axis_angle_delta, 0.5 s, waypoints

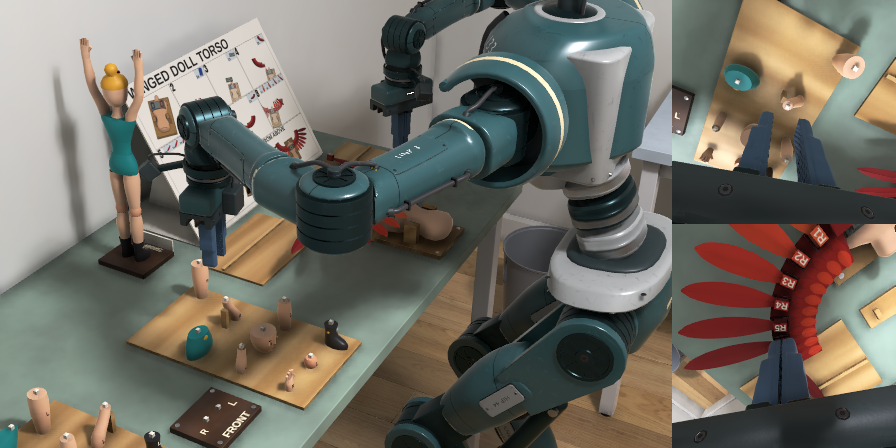R 353 -139 102, -1 1 -100, 42 91 0, 0. L 396 399 139, 0 0 -100, 21 -98 0, 22. Base. Camera -351 1396 909, 41 -76 -50, -88 -48 1

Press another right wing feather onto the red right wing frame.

right position: 0.0 -0.1 -0.4; rotation: -0.55 -0.78 0.31 0.9; gripper: 0.5
left position: 0.0 0.0 0.0; rotation: -0.80 -0.56 0.23 0.1
